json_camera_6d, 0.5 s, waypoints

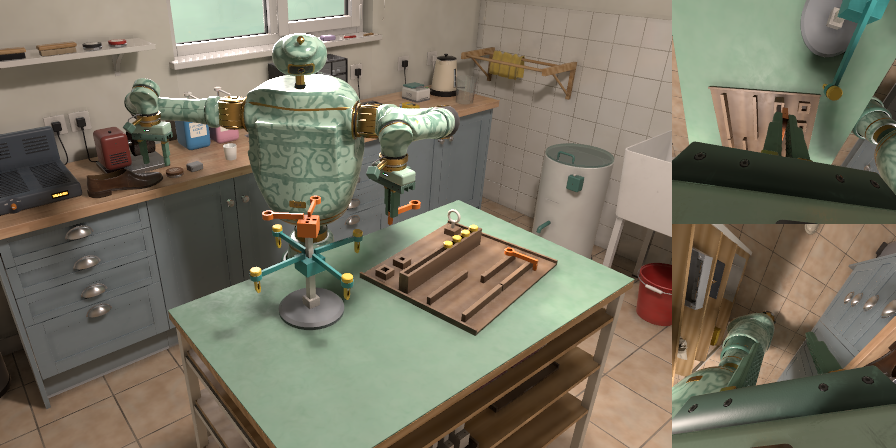R -558 -198 1738, 1 88 48, -98 -10 20, 60. L 141 -32 1410, 1 88 47, -60 -36 71, 7. Base. Camera 904, -1 -88 -47
{"right": {"position": [-0.558, -0.198, 1.738], "rotation": [-0.217, 0.469, -0.856, -0.976, -0.096, 0.195], "gripper": 0.060}, "left": {"position": [0.141, -0.032, 1.410], "rotation": [-0.797, 0.292, -0.529, -0.604, -0.365, 0.709], "gripper": 0.007}, "base": [0.000, 0.000, 0.000]}

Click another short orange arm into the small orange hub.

{"right": {"position": [-0.559, -0.197, 1.738], "rotation": [-0.218, 0.463, -0.859, -0.976, -0.091, 0.199], "gripper": 0.060}, "left": {"position": [0.003, -0.065, 1.356], "rotation": [-0.998, 0.044, -0.055, -0.069, -0.459, 0.886], "gripper": 0.000}, "base": [0.000, 0.000, -0.001]}
